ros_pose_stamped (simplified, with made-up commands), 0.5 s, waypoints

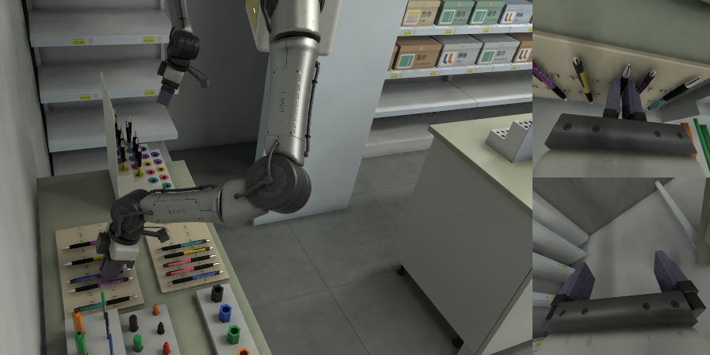R 303 -220 143, 31 -4 -95, 13 99 0, 94. L 403 416 27, 33 9 -94, -27 96 0, 8. Base. Camera 249 1186 871, -17 -79 -59, -98 12 12
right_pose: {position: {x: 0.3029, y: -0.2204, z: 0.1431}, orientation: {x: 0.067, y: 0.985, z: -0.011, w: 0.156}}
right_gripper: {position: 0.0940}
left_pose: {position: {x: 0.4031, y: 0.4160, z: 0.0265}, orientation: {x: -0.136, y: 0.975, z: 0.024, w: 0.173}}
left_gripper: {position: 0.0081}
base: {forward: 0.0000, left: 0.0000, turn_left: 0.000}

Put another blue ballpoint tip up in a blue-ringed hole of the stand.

right_pose: {position: {x: 0.3035, y: -0.2203, z: 0.1437}, orientation: {x: 0.067, y: 0.985, z: -0.011, w: 0.156}}
left_pose: {position: {x: 0.3910, y: 0.4057, z: 0.0629}, orientation: {x: -0.056, y: 0.982, z: 0.037, w: 0.174}}
left_gripper: {position: 0.0001}
